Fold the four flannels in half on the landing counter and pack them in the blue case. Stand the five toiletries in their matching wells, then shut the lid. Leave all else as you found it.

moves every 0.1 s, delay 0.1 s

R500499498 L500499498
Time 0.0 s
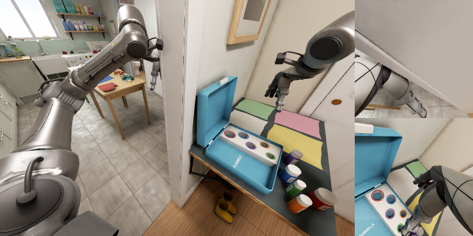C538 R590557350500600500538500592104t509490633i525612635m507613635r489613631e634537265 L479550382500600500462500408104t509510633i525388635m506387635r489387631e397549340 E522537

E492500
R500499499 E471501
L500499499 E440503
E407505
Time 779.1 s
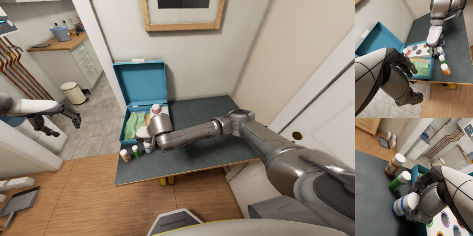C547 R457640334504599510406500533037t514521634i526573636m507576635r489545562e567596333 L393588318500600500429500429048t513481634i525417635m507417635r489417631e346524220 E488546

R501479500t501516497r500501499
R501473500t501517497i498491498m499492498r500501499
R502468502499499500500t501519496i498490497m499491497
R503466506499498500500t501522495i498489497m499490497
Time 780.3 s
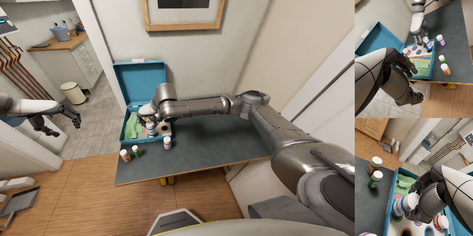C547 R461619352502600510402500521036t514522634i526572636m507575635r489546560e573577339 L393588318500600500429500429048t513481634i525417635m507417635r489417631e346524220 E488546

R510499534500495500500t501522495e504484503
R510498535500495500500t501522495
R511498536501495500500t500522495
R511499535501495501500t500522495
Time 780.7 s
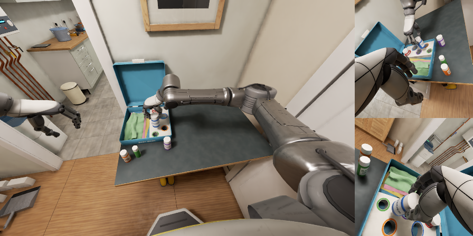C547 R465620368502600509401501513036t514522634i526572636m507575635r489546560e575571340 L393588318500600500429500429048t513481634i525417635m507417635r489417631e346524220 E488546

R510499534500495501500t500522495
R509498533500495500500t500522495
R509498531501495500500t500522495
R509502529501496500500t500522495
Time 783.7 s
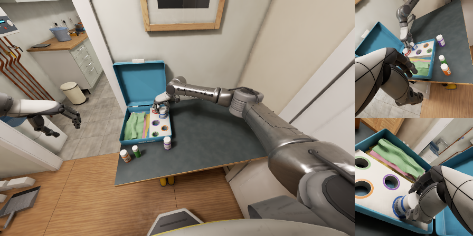C547 R472637396500600510400500500036t514522634i526572636m507575635r489546560e566576340 L393588318500600500429500429048t513481634i525417635m507417635r489417631e346524220 E488546

R501503499t498522495e496499501
R501501499t498522495
R502502499t498522495
Rt498522495
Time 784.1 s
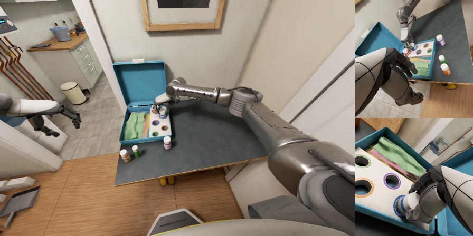C547 R472639396500600510400500500036t514521634i526572636m507575635r489546560e566576340 L393588318500600500429500429048t513481634i525417635m507417635r489417631e346524220 E488546

R501499499t498522495
Rt498522495
Rt498522495
Rt498522495
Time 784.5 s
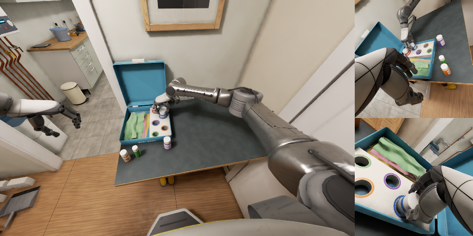C547 R472639396500600510400500500036t514521634i526572636m507575635r489546560e566576340 L393588318500600500429500429048t513481634i525417635m507417635r489417631e346524220 E488546

Rt498522495
Rt497522494
Rt498519496i499491498m500491498
Rt499508499i500496499m500496499
Rt500499500i499500500m499500500
Ri500501500m500501500
hold
Rt500500499i500501500m500501500
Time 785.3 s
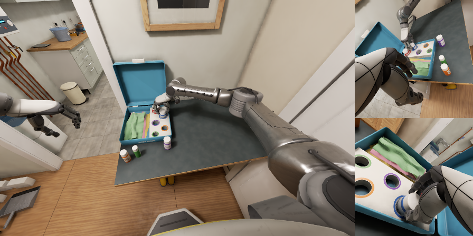C547 R472639396500600510400500500040t513519634i526574636m506577635r489546560e566576340 L393588318500600500429500429048t513481634i525417635m507417635r489417631e346524220 E488546

Rt500499500i500502500m500502500
Rt499495500i499508500m500507500r500499502
Rt499492500i499513499m500509499r500499506
Ri500512500m500509500r500497507
Rt500497500r500498507
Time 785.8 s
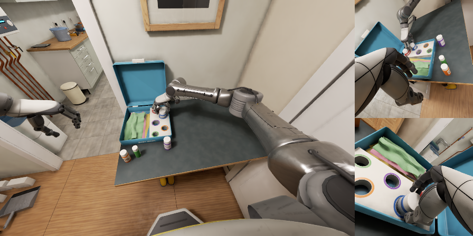C547 R472639396500600510400500500056t512513634i525585635m507585635r489545564e566576340 L393588318500600500429500429048t513481634i525417635m507417635r489417631e346524220 E488546

R502499499t500501500i500502500r500499505
hold
Rr500500502
hold
hold
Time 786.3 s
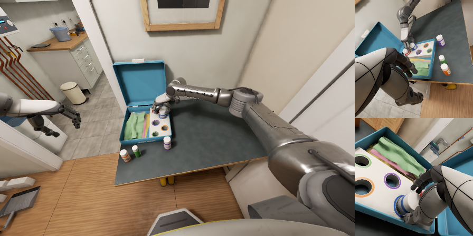C547 R472639396500600510400500500060t512513634i525589635m507588635r489543571e566576340 L393588318500600500429500429048t513481634i525417635m507417635r489417631e346524220 E488546

R501491499
R501482498
R501475497
R502473494
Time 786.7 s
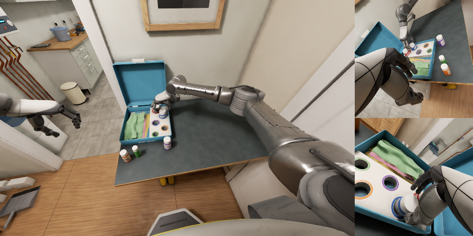C547 R472634396500599510400500500059t512513634i525589635m507588635r489543571e567574341 L393588318500600500429500429048t513481634i525417635m507417635r489417631e346524220 E488546

R505477484
R507483473
R510488460
R512491451e530496493
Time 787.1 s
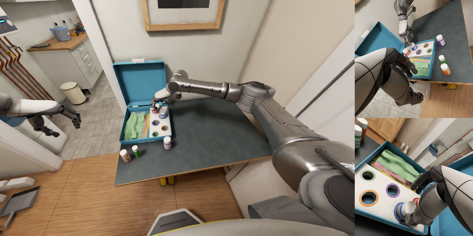C547 R474625387500599510400500500060t512513634i525589635m507589635r489543571e573570340 L393588318500600500429500429048t513481634i525417635m507417635r489417631e346524220 E488546

R512496450500499500500
R511499452
R510500454
R510500454
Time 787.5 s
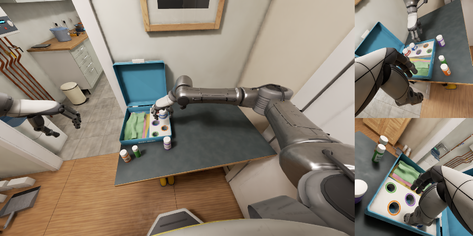C547 R478623366500599511400500499060t512513634i525589635m507589635r489543571e586569337 L393588318500600500429500429048t513481634i525417635m507417635r489417631e346524220 E488546

R510501455
R509501457
R508503462
R507506470
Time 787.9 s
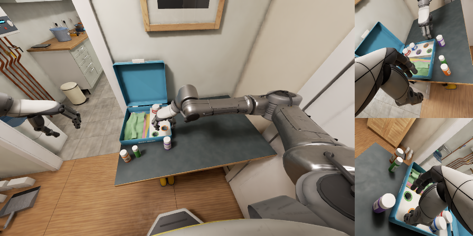C547 R482624347500599511400500499060t512513634i525589635m507589635r489543571e594573333 L393588318500600500429500429048t513481634i525417635m507417635r489417631e346524220 E488546

R505509479
R504511486
R502507493
hold
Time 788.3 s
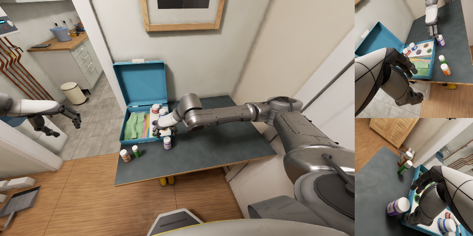C547 R484628339500599511400500499060t512513634i525589635m507589635r489543571e596578330 L393588318500600500429500429048t513481634i525417635m507417635r489417631e346524220 E488546

R501499499
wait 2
R501503499
R501507499
R501511499
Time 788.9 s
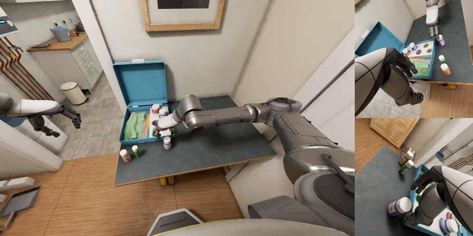C547 R483629339500599510400500499060t512513634i525589635m507589635r489543571e596579330 L393588318500600500429500429048t513481634i525417635m507417635r489417631e346524220 E488546

R501514499
R501515499
R501514498
R501512498
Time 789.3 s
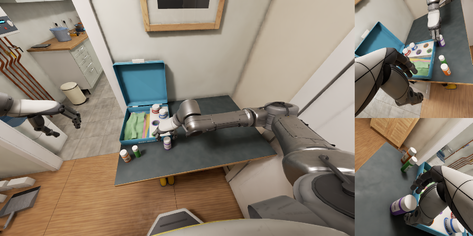C547 R483635339500599510400500499060t512513634i525589635m507589635r489543571e596583328 L393588318500600500429500429048t513481634i525417635m507417635r489417631e346524220 E488546

R501509499
R501504500
hold
hold
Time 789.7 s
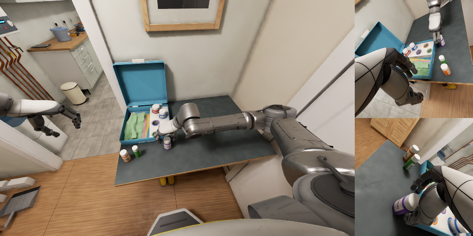C547 R483639339500599510400500499060t512513634i525589635m507589635r489543571e596586327 L393588318500600500429500429048t513481634i525417635m507417635r489417631e346524220 E488546

hold
Rt501504500i500497500m500496500
Rt501505500i500495500m500495500
Rt501505500i500495500m500495500
Rt501504500i500495500m500495500
Rt501504500i500495500m500495500
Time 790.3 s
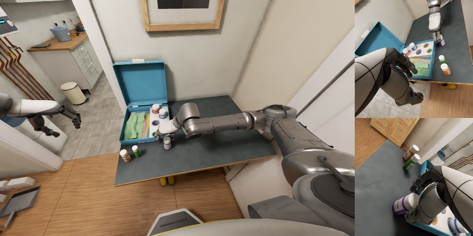C547 R483639339500599510400500499049t513518634i525584635m507583635r489543571e596586327 L393588318500600500429500429048t513481634i525417635m507417635r489417631e346524220 E488546

Ri500495500m500495500
Rt500503501i500495500m500495500
Rt500503501i500495500m500495500
Rt501504500i500495500m500495500
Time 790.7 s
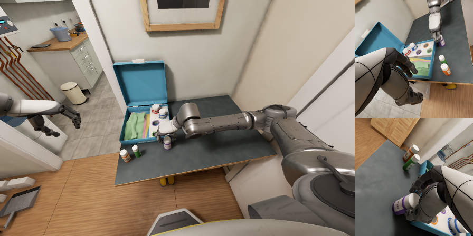C547 R483639339500599510400500499039t514522634i525577635m506577636r489543571e596586327 L393588318500600500429500429048t513481634i525417635m507417635r489417631e346524220 E488546

Rt501506500i500495500m500495500
Rt500501500i500495500m500500499
Ri500495500
Rt501507499i500498500m500496499
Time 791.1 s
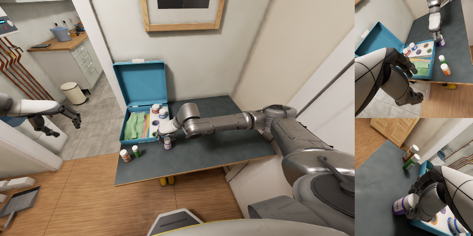C547 R483639339500599510400500499034t514523635i526572636m506575635r489543571e596586328 L393588318500600500429500429048t513481634i525417635m507417635r489417631e346524220 E488546

Rt502517496i499495498m500492498r500501497
R502500499t502519496i499494498m500491498r500500497
Rt502518496i499493498r500500497
Rt501517496i499492498m500491497r500500497
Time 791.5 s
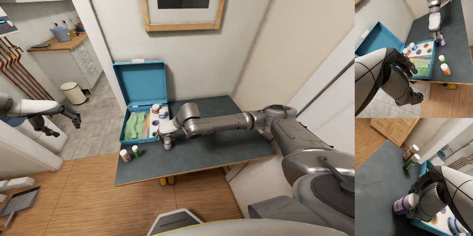C547 R484639339500599510400500499031t514525634i526572635m507573635r489544569e596586327 L393588318500600500429500429048t513481634i525417635m507417635r489417631e346524220 E488546

Rt501518496r500500497
Rt501518496m500490497r500500497
Rt502518496i499492498r500501497
Rt502519495r500501497
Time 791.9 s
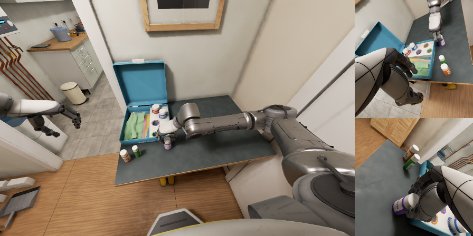C547 R484639339500599510400500499031t514525634i526571635m507573635r489544565e596586327 L393588318500600500429500429048t513481634i525417635m507417635r489417631e346524220 E488546

Rt502520495i499491498r500501497
Rt502520495
R501500499t502520495i498491497m499489496r500501498
Rt502520495
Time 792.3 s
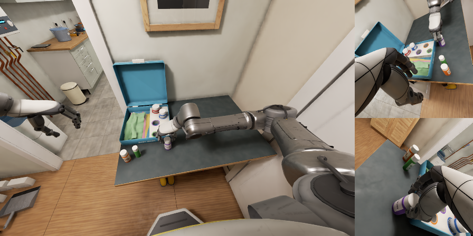C547 R484639339500599510400500499030t514526634i526571636m507573635r489545561e596586327 L393588318500600500429500429048t513481634i525417635m507417635r489417631e346524220 E488546

Rt502521494r500502499
Rt502521494
Rt502522494i499490497
Rt502522494m500489496
R501495500t502523494m500488496
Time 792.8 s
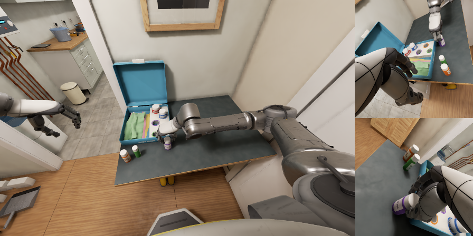C547 R484639339500599510400500499030t514526634i526571635m506573635r489547560e596586327 L393588318500600500429500429048t513481634i525417635m507417635r489417631e346524220 E488546

R501489499t502523494
R501481499t502523494
R501475500t502523494
R499470501t502523494
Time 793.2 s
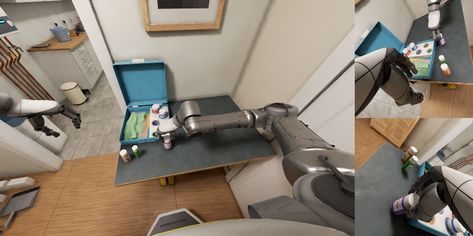C547 R484635339500599511400500499030t514526634i526571635m507573635r489547560e596583328 L393588318500600500429500429048t513481634i525417635m507417635r489417631e346524220 E488546

R497468505t502523494e494474511
R494474511t502523494
R491483516t502522494
R489491521t502522494
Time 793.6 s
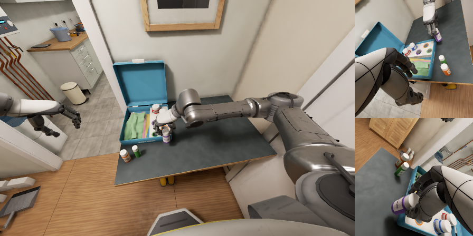C547 R482622342500599511400500499030t514526634i526571635m507573635r489547560e595573332 L393588318500600500429500429048t513481634i525417635m507417635r489417631e346524220 E488546

R488497524500501500500t502523494
R486499526t502523494
R485499528t502523494
R484498529t502522494
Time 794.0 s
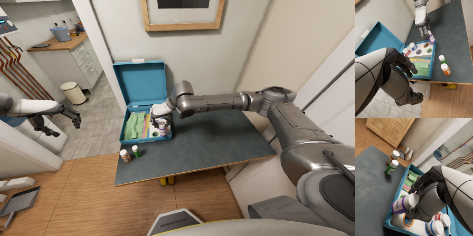C547 R476621353500600510400500500030t514526634i526571635m507573635r489547560e588571336 L393588318500600500429500429048t513481634i525417635m507417635r489417631e346524220 E488546

R484498530t502522494
R484499530t502522494
R484499530t502523494
R484501530t502523494
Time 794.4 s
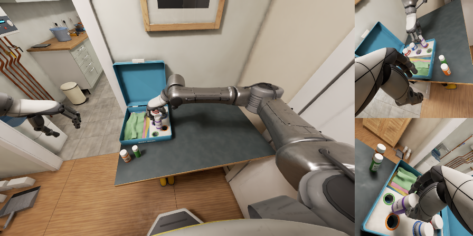C547 R468621366500600510400500500030t514526634i526571635m507573635r489547560e578569339 L393588318500600500429500429048t513481634i525417635m507417635r489417631e346524220 E488546

R485503529t502522494
R489508521t502522494
R494512512t502522494
R498513505t502522494
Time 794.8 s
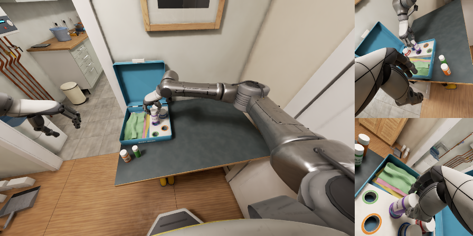C547 R462623378500600510400500500030t514526634i526571635m507573635r489547560e568569342 L393588318500600500429500429048t513481634i525417635m507417635r489417631e346524220 E488546

R501511500t502522494
R501506498t502522494
Rt502522494
R501499499t502522494
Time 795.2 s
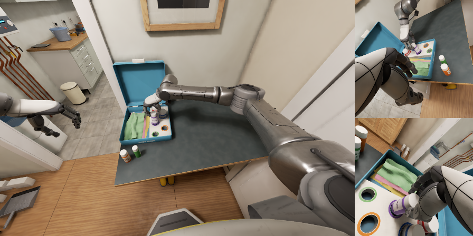C547 R461628380500599510400500500030t514526634i526571635m507573635r489547560e566572341 L393588318500600500429500429048t513481634i525417635m507417635r489417631e346524220 E488546

Rt502522494
R502499499t502522494
R502500500t502522494
R502502501t502522494
R502503500t502522494
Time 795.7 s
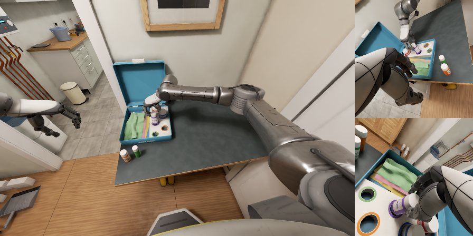C547 R461628380500599510400500500030t514526634i526571635m507573635r489547560e566572341 L393588318500600500429500429048t513481634i525417635m507417635r489417631e346524220 E488546

R501504499t502522494m500487495
R501504499t502522494
R501504499t502522494
R502504499t502522494
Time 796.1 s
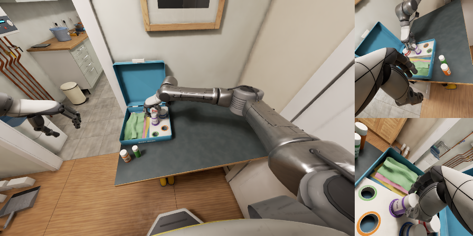C547 R461630380500599510400500500030t514526634i526571635m507573635r489547560e566574341 L393588318500600500429500429048t513481634i525417635m507417635r489417631e346524220 E488546

R502505499t502522494
R501505499t502522494
R501504499t502522494
R501504499t502522494
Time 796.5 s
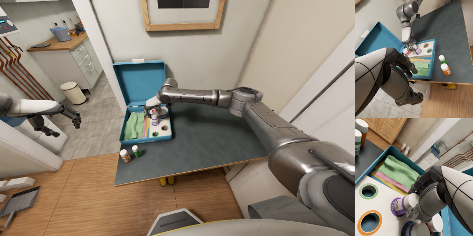C547 R461633380500599510400500500030t514526634i526571635m507573635r489547560e566575340 L393588318500600500429500429048t513481634i525417635m507417635r489417631e346524220 E488546

R501504499t502522494
R501504499t502522494
R501504499t502522494e497501500
R501503499t502522494e497499501
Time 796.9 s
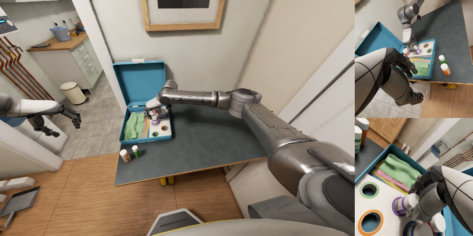C547 R461635380500599510400500500030t514526634i526571635m507573635r489547560e565577340 L393588318500600500429500429048t513481634i525417635m507417635r489417631e346524220 E488546

R501502499t502522494
R501502499t502522494
R501502499t502522494
Rt502522494
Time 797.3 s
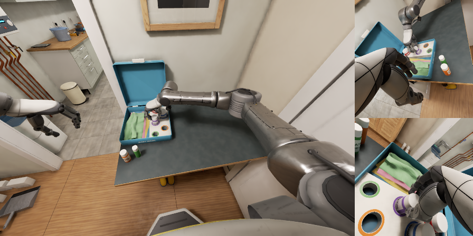C547 R461637380500599510400500500030t514525634i526571635m507573635r489547560e565576340 L393588318500600500429500429048t513481634i525417635m507417635r489417631e346524220 E488546

R502503499t502523494i498491498
R501499499t502523494
Rt502523494
Rt502523494
